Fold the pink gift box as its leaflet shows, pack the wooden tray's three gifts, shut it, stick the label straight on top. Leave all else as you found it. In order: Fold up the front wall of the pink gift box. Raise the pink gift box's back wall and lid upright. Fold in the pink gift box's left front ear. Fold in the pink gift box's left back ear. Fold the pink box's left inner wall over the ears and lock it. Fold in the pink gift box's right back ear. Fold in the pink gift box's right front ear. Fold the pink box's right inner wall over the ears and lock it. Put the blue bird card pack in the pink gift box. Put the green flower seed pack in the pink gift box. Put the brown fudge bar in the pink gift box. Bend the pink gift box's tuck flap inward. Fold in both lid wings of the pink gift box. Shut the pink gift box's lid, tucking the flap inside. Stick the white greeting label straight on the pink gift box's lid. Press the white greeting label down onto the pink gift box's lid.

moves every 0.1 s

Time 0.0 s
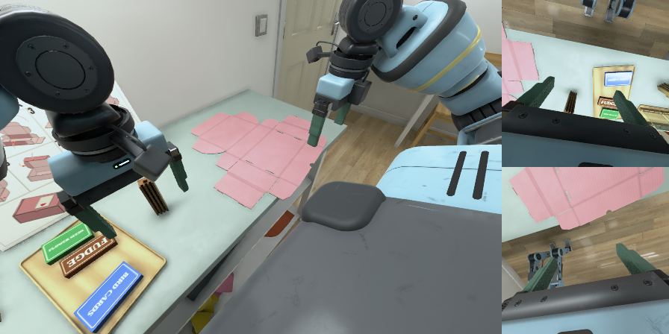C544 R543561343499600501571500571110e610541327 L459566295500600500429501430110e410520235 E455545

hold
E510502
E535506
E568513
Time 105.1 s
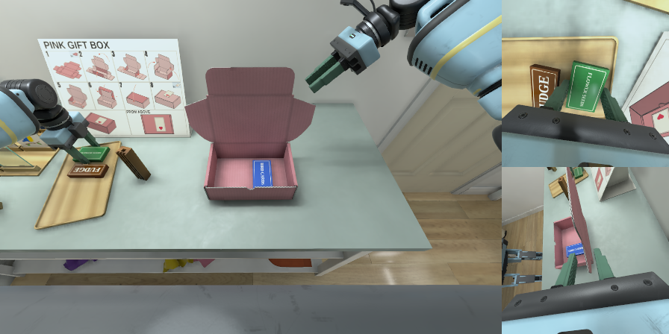C553 R536560360429570491500512599033e599540294 L367619355500600500501500600058e379550279 E500553

L500500500500500500497
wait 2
L500498500
L500489500e497491499
L500479500
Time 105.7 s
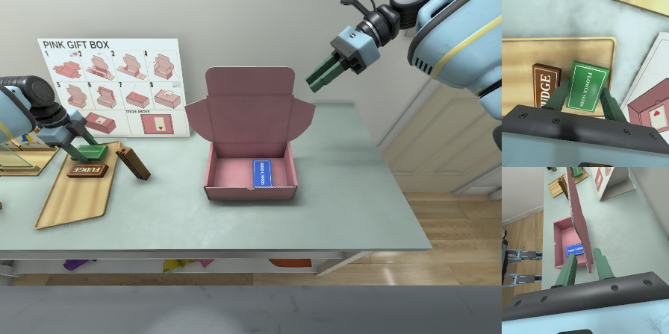C553 R536560360429570491500512599033e600540294 L367615354500600500501500600057e379548279 E500553

L500473500
L500475500
L500485500
hold
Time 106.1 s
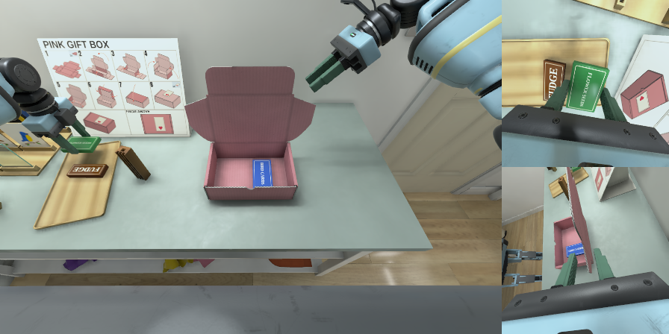C553 R536560360429570491500512599033e599540294 L367607355500600500501500600057e377544278 E500553

L500500500
hold
L502499499
L509492498502497500500
L518483497504493500500
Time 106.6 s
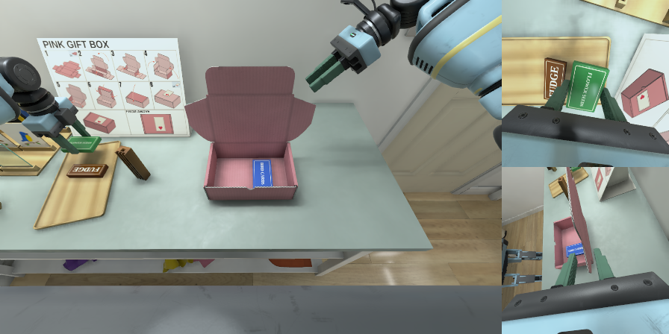C553 R536560360429570491500512599033e600540294 L369606354500600501499499600057e376543276 E500553

L528472495506489499500
L536466493507486498500
L540463492508485497500e486485482
L541463492509485497500
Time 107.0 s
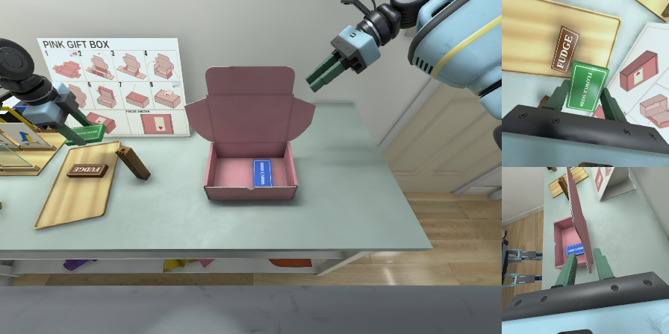C553 R536560360429570491500512599033e600540294 L383592352501599512480488597057e369538269 E500553

L541464492508485498500
L542467491507484498500
L545472490506483497500
L547478489505482496500
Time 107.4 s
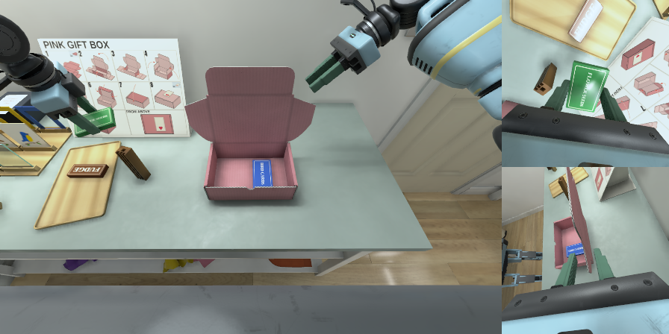C553 R536560360429570491500512599033e599540294 L401578348500597524458478588057e367534266 E500553

L550485488503481495500e506492508
L551492487502480495500e510492513
L552497486501480495500e513493516
L553499485500480494500
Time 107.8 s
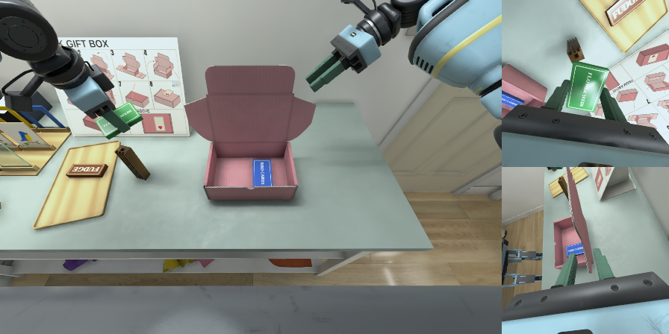C553 R536559360429570491500512599033e599540294 L424573342499596528433479571057e371531271 E500553

L552501485499481494500
L552505486498481495500
L552508489497480495500e528498527
L552513491496480495500e533497528
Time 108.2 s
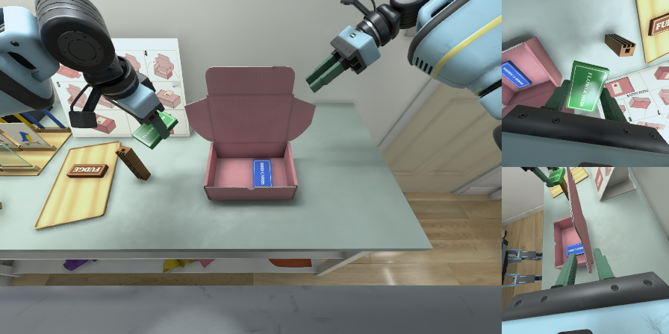C553 R536560360429570491500512599033e599540294 L447575336499597525414486549057e381530281 E500553

L550519493494480496500
L549523495492481497500
L548528497490482497500
L547529498490482497500
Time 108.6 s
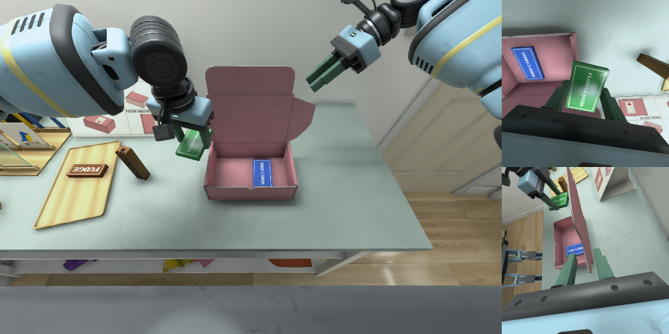C553 R536559360429570491500512599033e599540294 L468585334498599513403495524057e399533294 E500553

L544531499491483498500
L541534499492485498500
L529542501494489498500e529521509
L515548502497494498500e517523504
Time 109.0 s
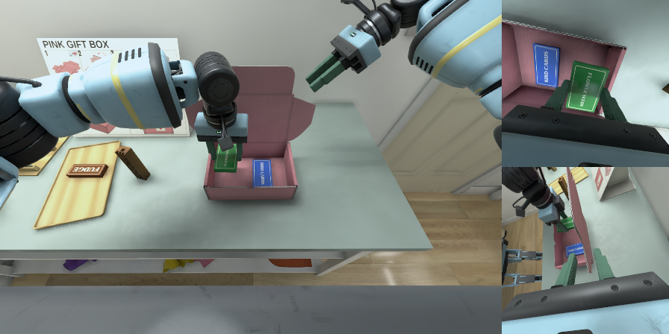C553 R536560360429570491500512599033e599540294 L485600333499600501400499502057e415541300 E500553

L505545503499498499500
L501537503
L500526502
L500517501
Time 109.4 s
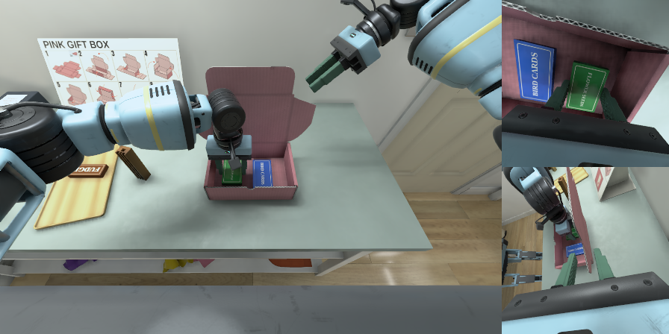C553 R536560360429570491500512599033e600540294 L486617334500600500400500500057e418550300 E500553

L500508501
L500502500500500500513
hold
hold
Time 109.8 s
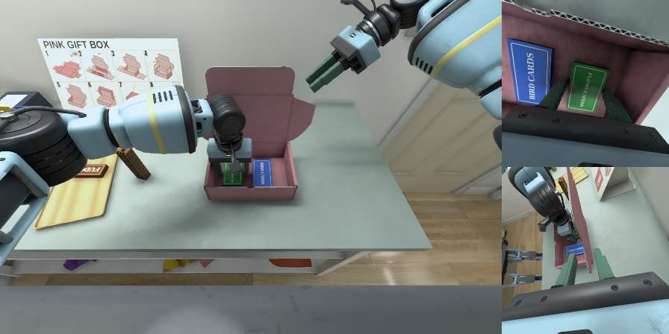C553 R536560360429570491500512599033e600540294 L486619335500600500400500500070e418551300 E500553

hold
L499498499
L499489499
L500476499
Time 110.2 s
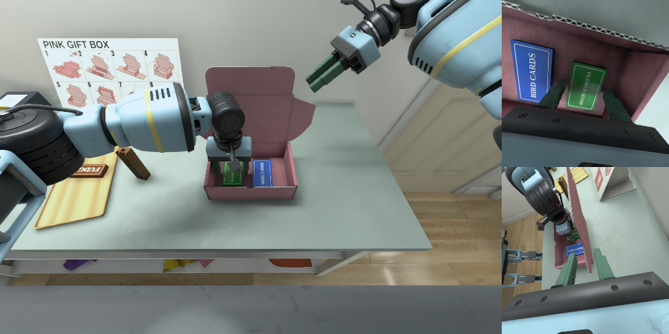C553 R536560360429570491500512599033e600540294 L486616334500600500400500500070e418551300 E500553

L500463498e495478501
L499455496500501500500
L492461493500503500500
L483474490500506500497
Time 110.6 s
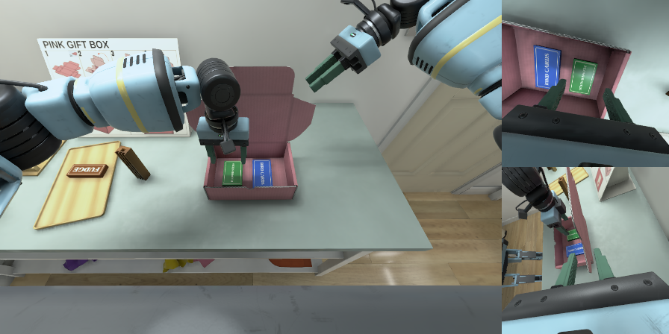C553 R536560360429570491500512599033e599540294 L484599332500600500400500504070e414541300 E500553

L470488485500512500500
L460497481500516500497
L454502477499518500500e455498480
L453503476499519500497
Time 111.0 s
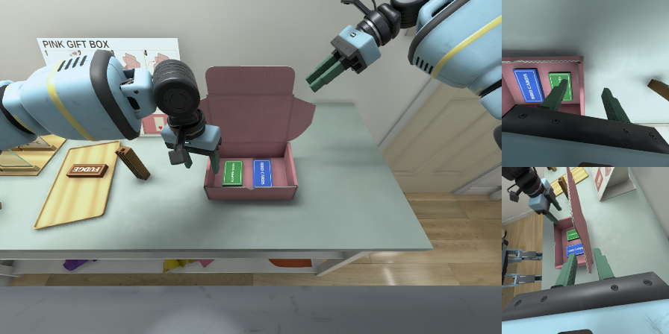C553 R536559360429570491500512599033e600540294 L467597323500600500404500527061e398540293 E500553

L453503477500519500500
L453503477500519501497
L453504478499519501500
L452504479499520500500e462499463
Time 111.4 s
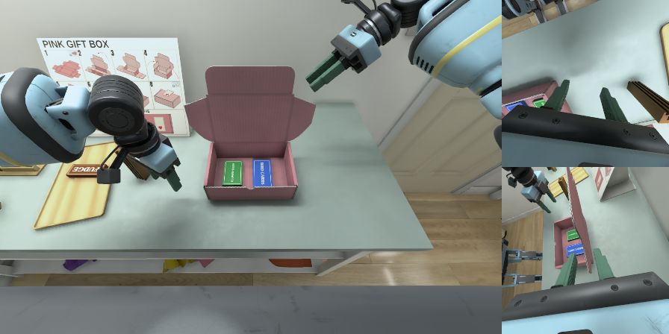C553 R536559360429570491500512599033e600540294 L446599314500600500416500554058e379540280 E500553

L451503484499520500500e465498461
L450503490499520500500e468499460
L449503498499521500500e474500463
L450503507500521500500e481500469
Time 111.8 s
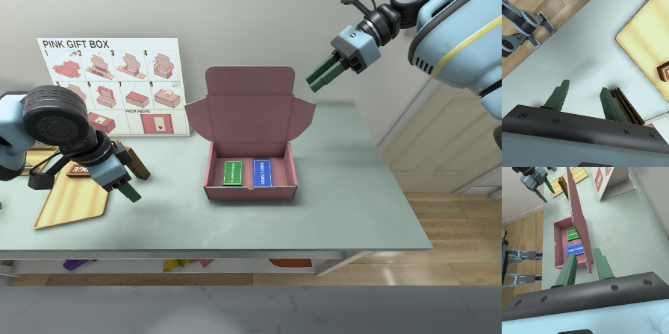C553 R536560360429570491500512599033e600540294 L424600311500600500436500577058e365540263 E500553

L451502517500520500500
L452503522500520501500
L454503525500519501500
L454503526500519500500
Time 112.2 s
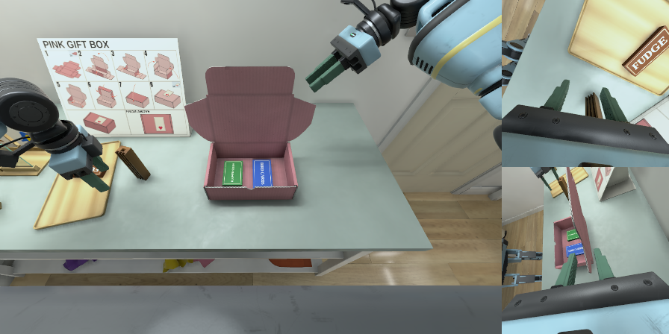C553 R536560360429570491500512599033e600540294 L403601320500600499460500592058e361541256 E500553

L455503526500519500500
L454503526501519500500
L454503526501519500500e503498507
L456503525500519500500
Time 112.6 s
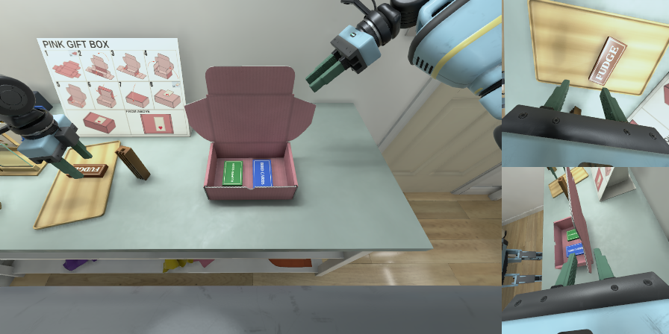C553 R536559360429570491500512599033e600540294 L383602331500600500487500599058e362541256 E500553

L465501521500516501500
L474501516501511501500
L486501509501506500500
hold
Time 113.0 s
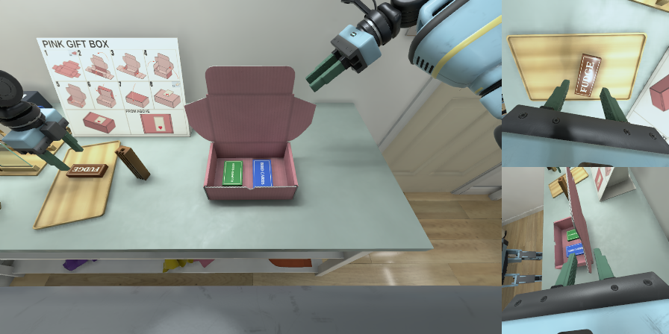C553 R536559360429570491500512599033e600540294 L374603337500600500502500600058e364541260 E500553

hold
hold
hold
hold
L499510501500500501497
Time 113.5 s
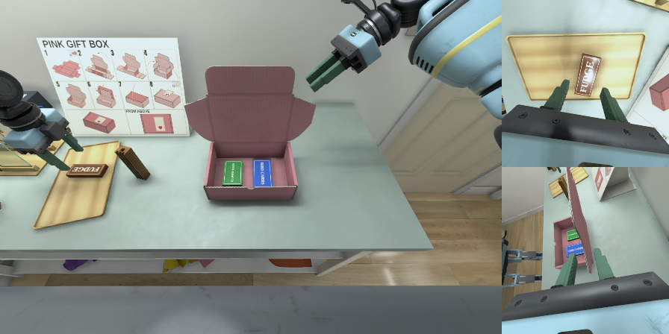C553 R536559360429570491500512599033e600540294 L374603337500600500501500600058e363541260 E500553

L499520501500499501496
L499526501
L499526501
L500523500
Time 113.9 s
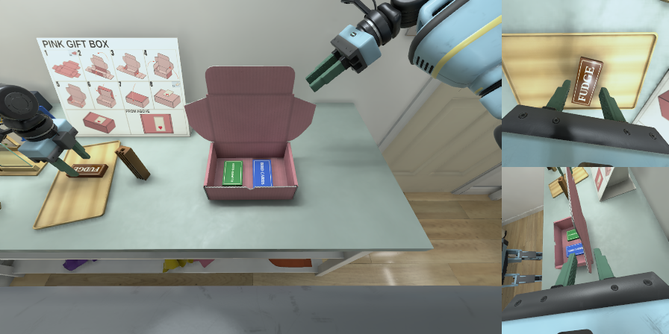C553 R536559360429570491500512599033e600540294 L373613337499600500501500600054e364544261 E500553

L500519500
L499511500
hold
hold
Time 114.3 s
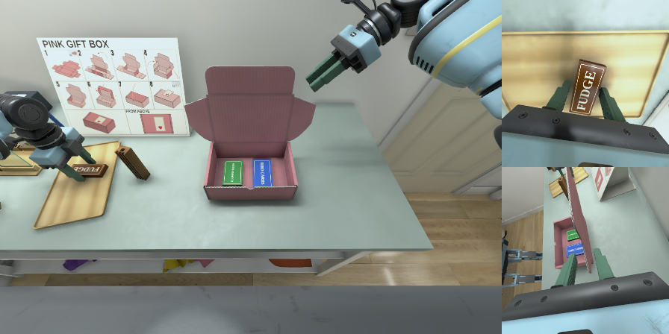C553 R536559360429570491500512599033e600540294 L373618337499600500501500600054e365546262 E500553

L500499500500500500497
L500500500500500500496
hold
L501500500500500500497
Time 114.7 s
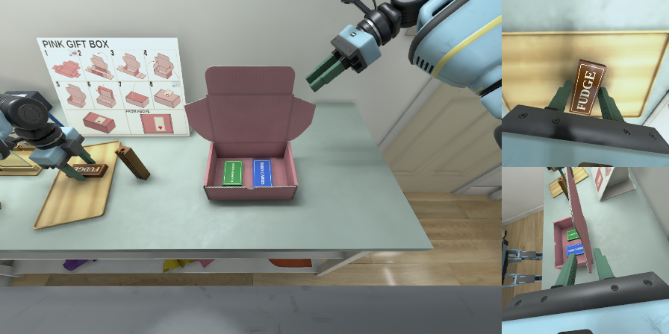C553 R536559360429570491500512599033e600540294 L373618337499600500501500600050e365546262 E500553

hold
L500500500500500500497
hold
L500500500500500500497
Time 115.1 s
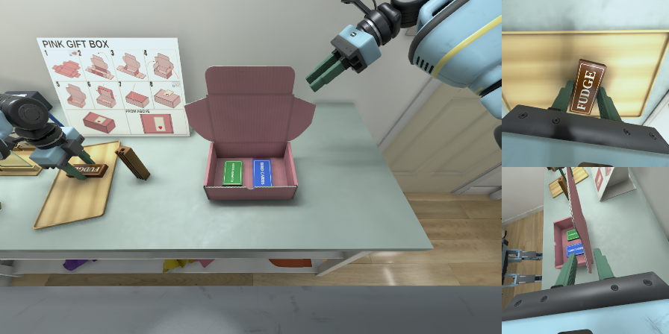C553 R536559360429570491500512599033e600540294 L373618337499600500501500600044e365546262 E500553

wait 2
L500500500500500500497
hold
L500498500
L500489500
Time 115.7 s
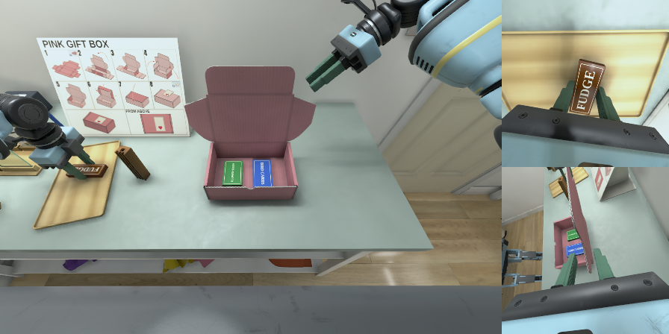C553 R536559360429570491500512599033e600540294 L373617337499600500501500600041e365546262 E500553

L500479500e498490497
L500474500e498488497
L500475500
L500484500
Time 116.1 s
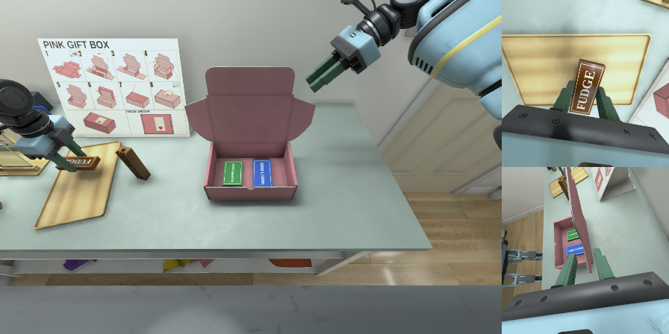C553 R536560360429570491500512599033e599540294 L373607337499600500501500600041e364543261 E500553

hold
hold
hold
L509494494501497499500
L519488486502494499500
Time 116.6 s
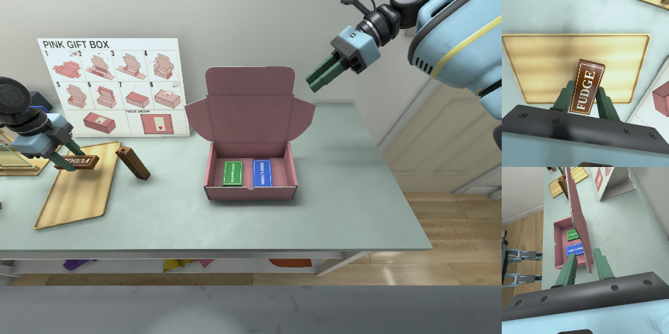C553 R536560360429570491500512599033e600540294 L375606336500600500499500600041e363542259 E500553

L528481477503491500500
L535477472504488499500
L538476470505487499500
L539475470505487499500
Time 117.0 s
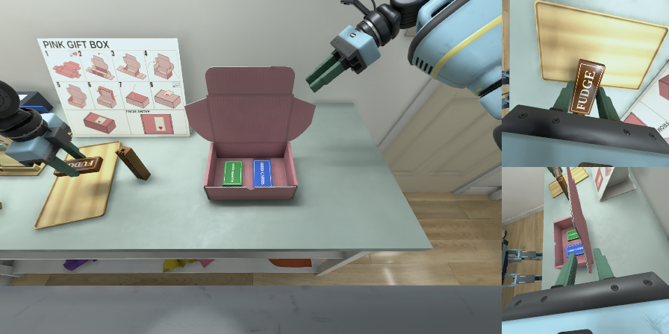C553 R536560360429570491500512599033e599540294 L389597325500600507483493598041e359540250 E500553

L539475470504487499500
L539476470504487498500
L542478473504486498500e500492499
L545481479503484499500
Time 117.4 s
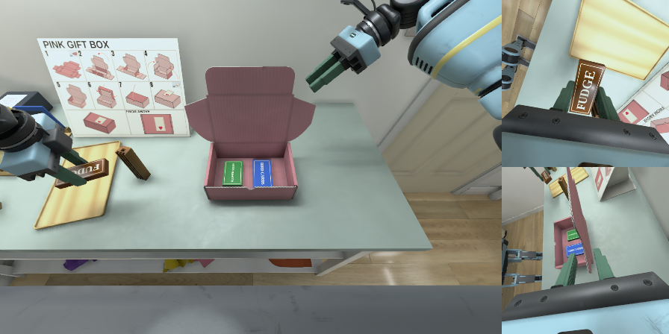C553 R536560360429570491500512599033e600540294 L406587313500599514464487592041e357538245 E500553

L550487487502483499500
L552494496500483498500
L553501505499482498500
L553505511498482498500e531496552
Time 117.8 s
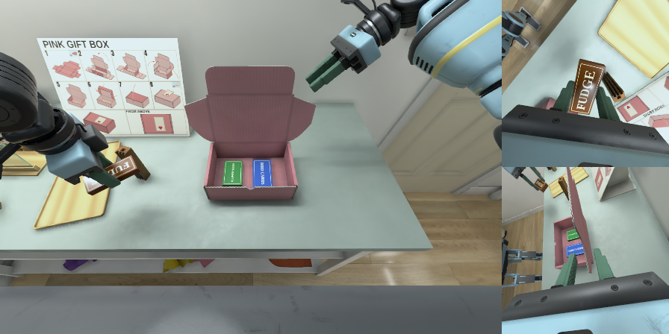C553 R536559360429570491500512599033e600540294 L428583310498599515441487580041e364535261 E500553

L552507514498482498500e536494550
L552508515498482498500
L552508515498483498500
L552509515497483498500
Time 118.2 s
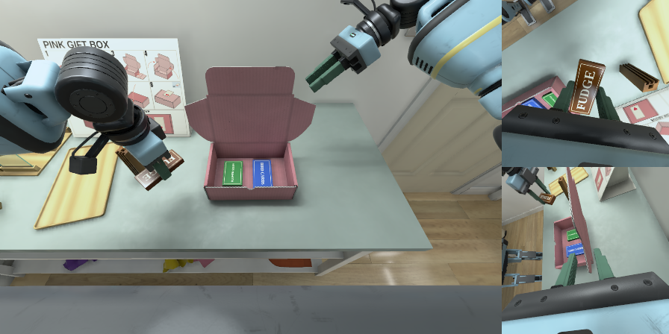C553 R536560360429570491500512599033e599540294 L451587317497599511422491562041e381535281 E500553

L552509515498483498500
L552508515498482498500e546502530
L552508515498482498500e548501526
L552508515498483498500
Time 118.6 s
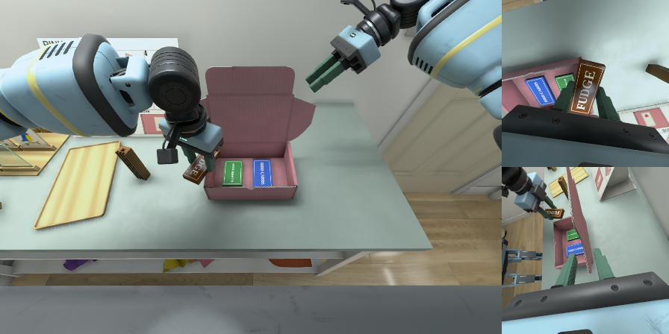C553 R536560360429570491500512599033e599540294 L473591323497600506408495539041e401536295 E500553

L552509515498483498500
L551509515498483498500
L552509515498483499500
L549511515498483499500e550506507
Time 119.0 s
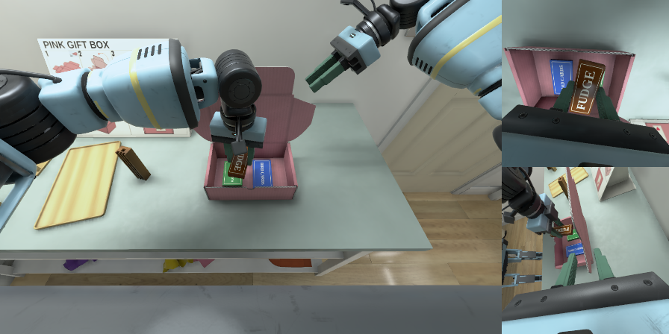C553 R536560360429570491500512599033e600540294 L496595329498600501401498515041e424540302 E500553

L539522513499487498500e541510504
L525533511500492499500
L511537508500496499500
L502535505
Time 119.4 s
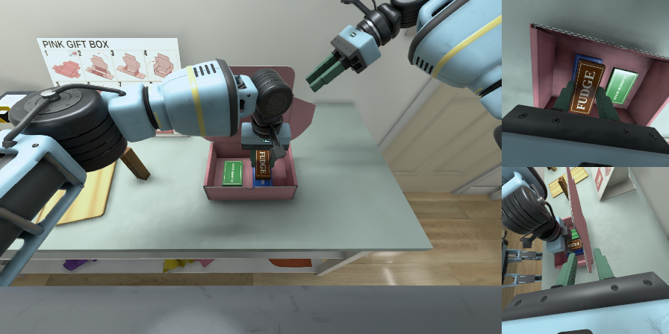C553 R536559360429570491500512599033e599540294 L508607333499600499400499500041e438546303 E500553

L499526503
L499518501
L500509500
L499503500500500500513
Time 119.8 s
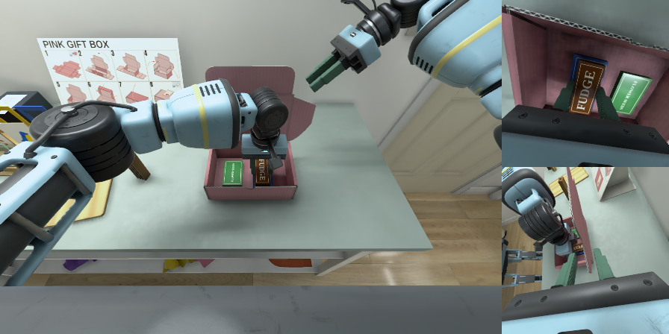C553 R536559360429570491500512599033e600540294 L508615334500600500400500500041e438550302 E500553

hold
hold
hold
L500498499
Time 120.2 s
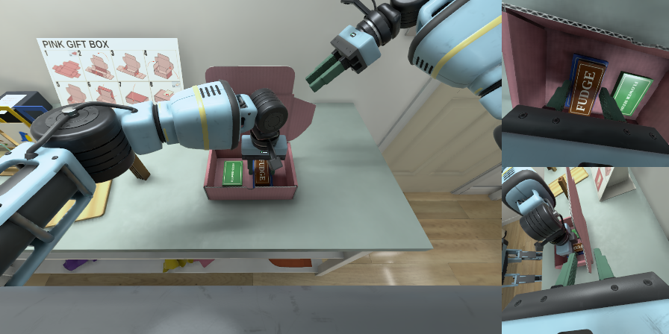C553 R536560360429570491500512599033e599540294 L508616334500600499400500500054e438551302 E500553

L500488498
L500476497
L500463495501500500500e495477502
R499501499 L500454494501501500500e493472501
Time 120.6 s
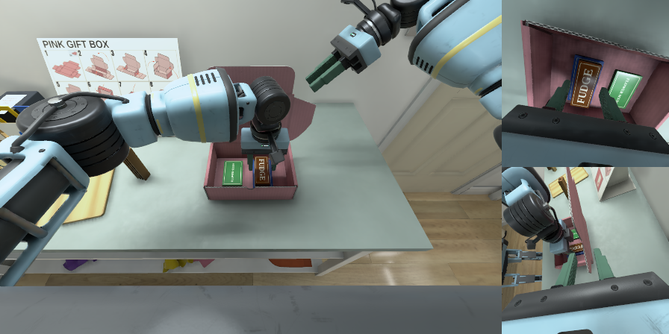C553 R536560360429570491500512599033e600540294 L508606333500600500400500500054e437546303 E500553

R495507494501500500500 L498450494503504499500e491472501
R489515490502501500500 L497452495506508497497e486474500
R483520491502501500500 L496458498509512496500
R479520495 L495466501511514495497
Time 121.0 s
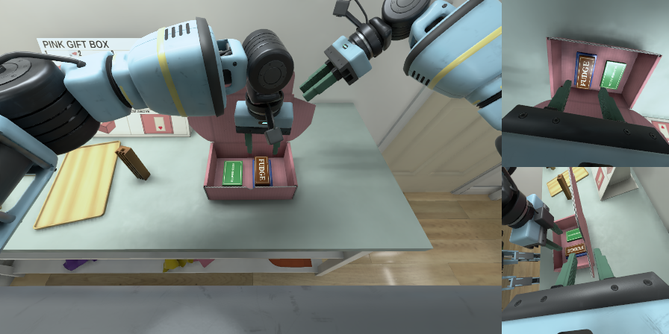C553 R531565357429570494501510600033e602544293 L507586331504600509401503512051e431534303 E500553

R477522497 L494473503511516494500
R477522498500500500497 L494473504511519493497
R479521498 L492466505510525490500
R483517498 L490457505508532487497
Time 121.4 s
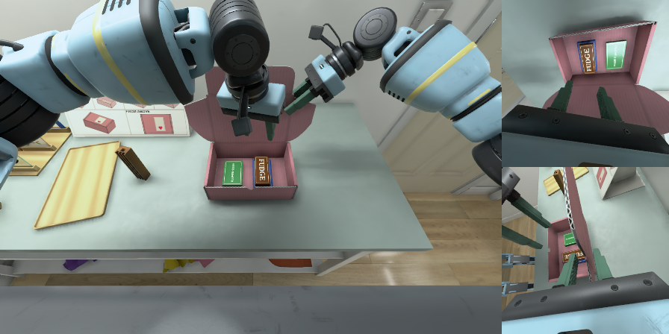C553 R522574356429570494501510600030e599549294 L504573333520596521409510541046e419531301 E500553

R490510499501500500497 L489453505505535486500e467498491
L489453504502536487497e475499492
R501500500500500500497 L489452506501537487500e488500496
L488455509502537487497
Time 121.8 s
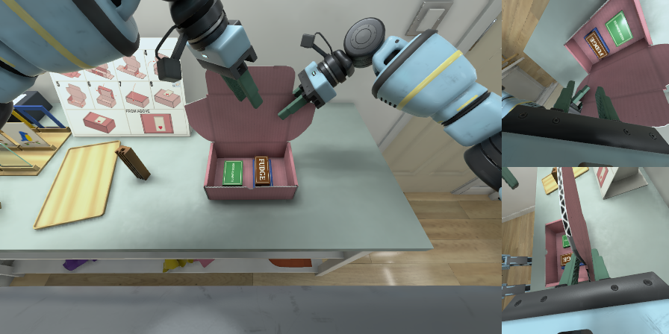C553 R520577355429571494501509600024e598550294 L499552335548588507447522582040e409530298 E500553

R500500500500500500497 L490466520507532487500
L492480533512527488497
L496493544516520489500
L500503548518513490497
